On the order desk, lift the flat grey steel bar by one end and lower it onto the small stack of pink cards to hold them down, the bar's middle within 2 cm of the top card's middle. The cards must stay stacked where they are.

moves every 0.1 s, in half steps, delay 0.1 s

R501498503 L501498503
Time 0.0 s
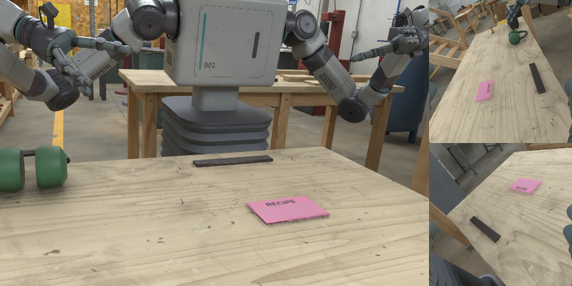C518 R450522431593533483470540414126t500425646i512574647m488574647e387551522 L600505475412518456466542584126t500575645i512426647m488426647e632557572

hold
hold
hold
R499496502
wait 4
R503496504
R508496506t500506500i500494500m500494500
R518494509497498501500t500512500i500489500m500489500
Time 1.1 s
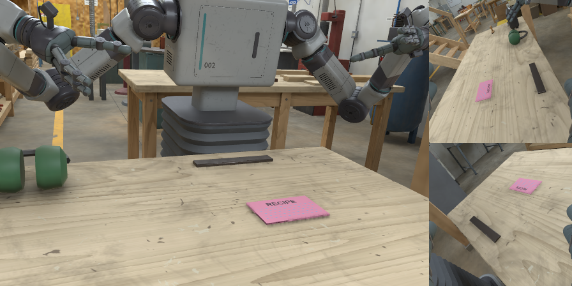C518 R450521432593533483470540414126t500425646i512573647m488573647e387551522 L600505475412518456466542584126t500575645i512426647m488426647e632557572

R533492515496494500500t500511500i500489500m500489500
R549490519493490501500t500509499i500490499m500490499
R562494523492488503500t500507500i500489500m500489500
R569496527492486503500t500506500i500489500m500489500
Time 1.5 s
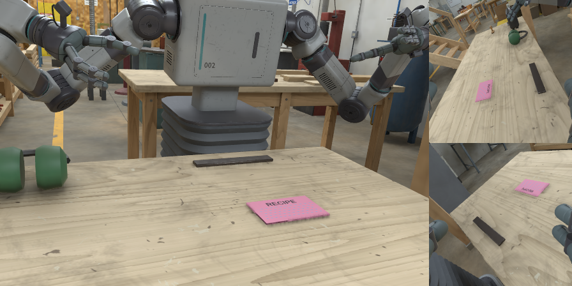C518 R456520434593533486474538411105t500438646i512560647m488560647e388552520 L600505475412518456466542584126t500575645i512426647m488426647e632557572

R573500529491484504500t500506500i500488500m500488500
R573504529492484507500t500506500i500489498m500489498
R575508530493484510500t500507500i500489493m500489493
R572512526492486511500t500508500i500488487m500488487e487476468
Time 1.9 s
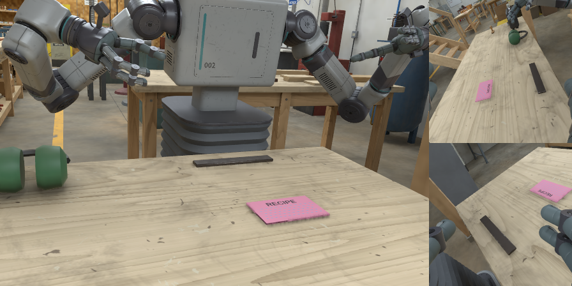C518 R472521440593536495483531407083t500446646i512546646m488546646e388551516 L601505475412518456466542584126t500575645i512426647m488426647e632557572

R570514525490486515500t500509497i500489486m500489486
R571518528491484518500t500509493i500496493m500496493
R571520528491484522500t500509490i500497496m500497496
R570522525491484527500t500510487
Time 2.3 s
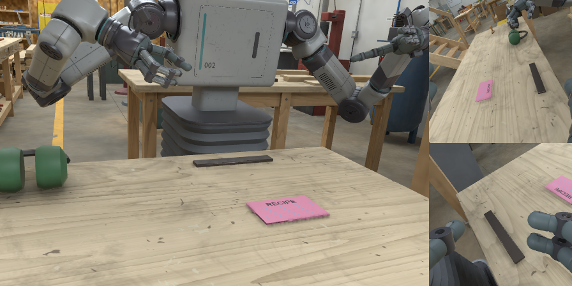C518 R490526446588548504492523403057t500458641i512532632m488532632e384542504 L601505475412518456466542584126t500575645i512426647m488426647e632557572

R559520522492486525500t500509494
R544518519493488521500t500508502i500494498m500494498e488420437
R538516518493490521500t500497503i500500499m500500499e491412439
R535516516493492521500t500500496i500501500m500501500e506434440 L498496504
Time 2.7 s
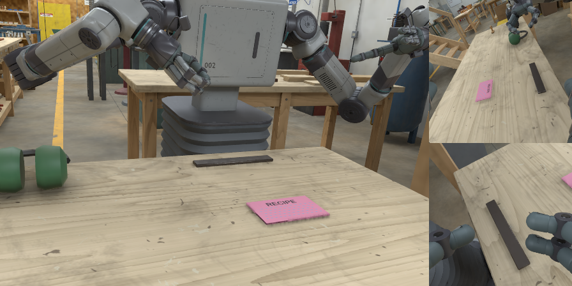C518 R502531450577563509498516401043t500469635i512528630m488528630e382524490 L601505475412518456466542584126t500575645i512426647m488426647e632557572

R532516512493492521500t500502496i500498499m500498499e530484441
R533518515493490521500t500499498i500501501m500501501e549520440
R536518514492490523500t500500498
R544526519491486531500
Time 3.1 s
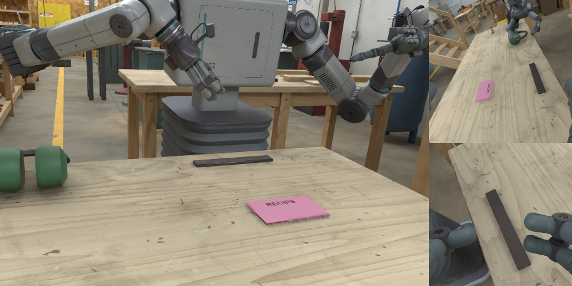C518 R508535452567574510502512401043t500468632i512529630m488529630e387523480 L600505475412518456466542584126t500575645i512426647m488426647e632557572

R554534521487482538500
R562542523485480546500i500501500m500501500
R561546525484480548500
R558550523483480545500
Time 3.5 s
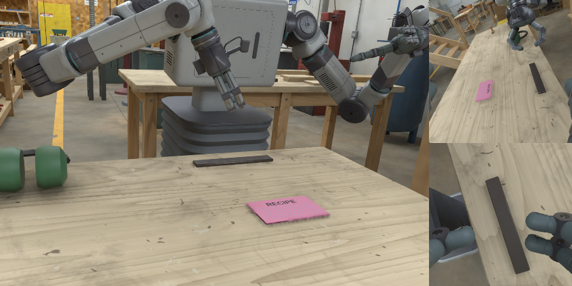C518 R520545456538592510513505401045t500468630i512530631m488530631e417530459 L601505475412518456466542584126t500575645i512426647m488426647e632557572

R552554522482478543500e614480449
R545558521486480536500e594462459
R540562519489480530500e578458466
R531562514492482520500e558470479
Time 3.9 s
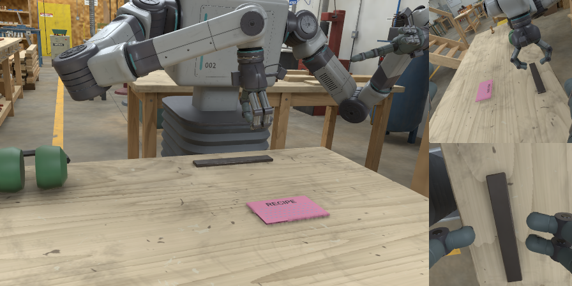C518 R530556459511599503525500403046t500468630i512531631m488531631e434526451 L601505475412518456466542584126t500575645i512426647m488426647e632557572

R524556510494486511500e539488491
R514540507498490504500
R506524505
R501512503500498500500
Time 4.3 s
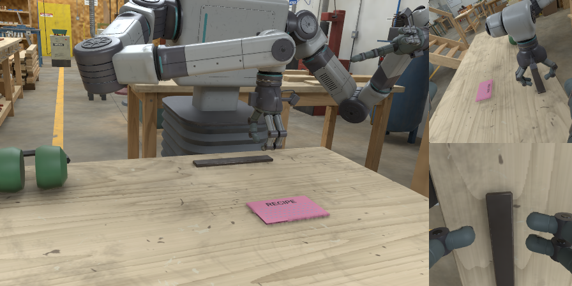C518 R535568461500600500536500407046t500468630i512531631m488531631e443523448 L601505475412518456466542584126t500575645i512426647m488426647e632557572

R499502502
hold
hold
hold
hold
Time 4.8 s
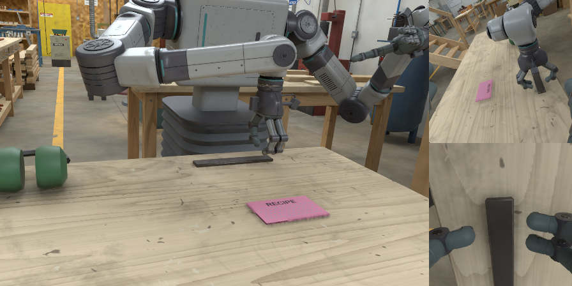C518 R536570462500600500537500407046t500468630i512531631m488531631e444524448 L601505475412518456466542584126t500575645i512426647m488426647e632557572

R496496503
R496494503
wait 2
R497498501
R497502501
